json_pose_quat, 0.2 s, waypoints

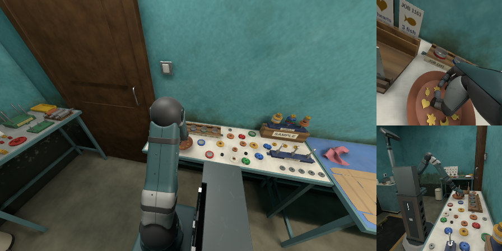R 126 -549 806, 24 -6 -97, -24 -97 0, 4, tips 18 32 106, 18 59 108, 6 43 68. Base. Head -79 39. Camera -44 88 1497, 14 -76 -63, -98 -19 0
{"arm": {"position": [0.126, -0.549, 0.806], "rotation": [0.016, 0.985, -0.121, 0.123], "gripper": 0.004, "thumb": [0.018, 0.032, 0.106], "index": [0.018, 0.059, 0.108], "middle": [0.006, 0.043, 0.068]}, "base": [0.000, 0.000, 0.000], "head": [-1.385, 0.685]}

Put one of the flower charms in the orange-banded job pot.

{"arm": {"position": [0.125, -0.549, 0.825], "rotation": [0.015, 0.987, -0.114, 0.116], "gripper": 0.002, "thumb": [0.017, 0.033, 0.105], "index": [0.018, 0.056, 0.106]}, "head": [-1.384, 0.686]}
